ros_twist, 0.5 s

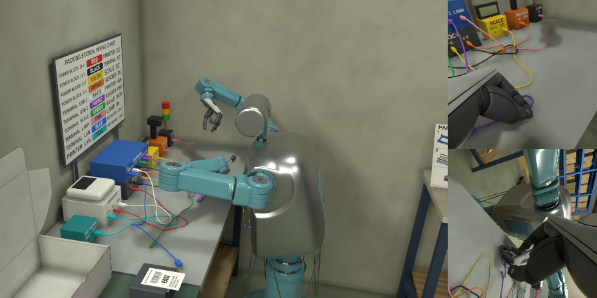R 427 -325 214, 20 54 -82, -94 35 0, 15, tips 15 26 124, 15 68 125, 6 44 74. L 337 -122 18, -30 -45 -84, -92 38 12, 0, tips 15 -41 125, 17 -51 125, 7 -45 63. Base. Camera -2 1637 974, 16 -90 -40, -98 -19 4

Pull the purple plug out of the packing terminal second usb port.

right_twist: {linear: {x: 0.000, y: 0.000, z: 0.000}, angular: {x: 0.00, y: 0.00, z: 0.00}}
right_gripper: {position: 0.015}
right_thumb: {thumb_x: 0.000, thumb_y: 0.000, thumb_z: 0.000}
right_index: {index_x: 0.000, index_y: 0.000, index_z: 0.000}
right_middle: {middle_x: 0.000, middle_y: 0.000, middle_z: 0.000}
left_twist: {linear: {x: -0.022, y: -0.066, z: -0.001}, angular: {x: 0.00, y: 0.00, z: -0.31}}
left_gripper: {position: 0.000}
left_thumb: {thumb_x: 0.000, thumb_y: 0.000, thumb_z: 0.000}
left_index: {index_x: 0.000, index_y: 0.000, index_z: 0.000}
left_middle: {middle_x: 0.000, middle_y: 0.000, middle_z: 0.000}
cmd_vel: {linear: {x: 0.000, y: 0.000}, angular: {z: 0.000}}
